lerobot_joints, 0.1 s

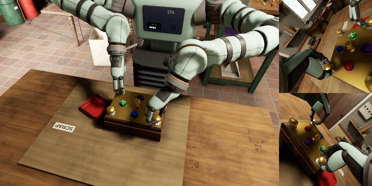R joints 114 58 -95 118 88 -76 106, 505 -76 116, -1 -1 -100, 99 16 -1, 17, tips 13 24 104, 21 54 106, 5 54 105. L joints 96 52 -75 89 98 -65 45, 604 73 116, 0 1 -100, -81 58 1, 17, tips 12 -25 104, 20 -54 105, 5 -56 105. Torso joints 211. Base. Camera 946 119 558, -68 -20 -70, -26 97 -2
{"right_j1.pos": 114.5, "right_j2.pos": 57.6, "right_j3.pos": -95.1, "right_j4.pos": 117.9, "right_j5.pos": 88.3, "right_j6.pos": -75.5, "right_j7.pos": 105.9, "right_grip.pos": 21, "right_thumb_x.pos": 13.1, "right_thumb_y.pos": 24.1, "right_thumb_z.pos": 104.0, "right_index_x.pos": 20.6, "right_index_y.pos": 53.8, "right_index_z.pos": 105.5, "right_middle_x.pos": 4.9, "right_middle_y.pos": 54.1, "right_middle_z.pos": 104.9, "left_j1.pos": 96.4, "left_j2.pos": 52.0, "left_j3.pos": -75.0, "left_j4.pos": 89.4, "left_j5.pos": 98.4, "left_j6.pos": -65.4, "left_j7.pos": 44.9, "left_grip.pos": 22, "left_thumb_x.pos": 12.2, "left_thumb_y.pos": -24.9, "left_thumb_z.pos": 103.8, "left_index_x.pos": 20.1, "left_index_y.pos": -54.2, "left_index_z.pos": 105.3, "left_middle_x.pos": 5.1, "left_middle_y.pos": -55.6, "left_middle_z.pos": 104.5, "t1.pos": 211.3, "forward.pos": 0.0, "left.pos": 0.0, "turn_left.pos": 0.0}

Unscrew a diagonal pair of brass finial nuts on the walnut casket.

{"right_j1.pos": 106.9, "right_j2.pos": 63.7, "right_j3.pos": -88.8, "right_j4.pos": 115.8, "right_j5.pos": 91.5, "right_j6.pos": -58.2, "right_j7.pos": 63.3, "right_grip.pos": 3, "right_thumb_x.pos": 13.7, "right_thumb_y.pos": 38.4, "right_thumb_z.pos": 99.6, "right_index_x.pos": 18.9, "right_index_y.pos": 44.1, "right_index_z.pos": 102.4, "right_middle_x.pos": 4.5, "right_middle_y.pos": 47.3, "right_middle_z.pos": 102.7, "left_j1.pos": 103.3, "left_j2.pos": 49.4, "left_j3.pos": -83.3, "left_j4.pos": 93.3, "left_j5.pos": 89.6, "left_j6.pos": -76.6, "left_j7.pos": 87.4, "left_grip.pos": 3, "left_thumb_x.pos": 14.6, "left_thumb_y.pos": -38.6, "left_thumb_z.pos": 99.6, "left_index_x.pos": 18.5, "left_index_y.pos": -46.1, "left_index_z.pos": 103.1, "left_middle_x.pos": 4.9, "left_middle_y.pos": -49.1, "left_middle_z.pos": 102.3, "t1.pos": 211.4, "forward.pos": 0.1, "left.pos": 0.2, "turn_left.pos": 0.0}
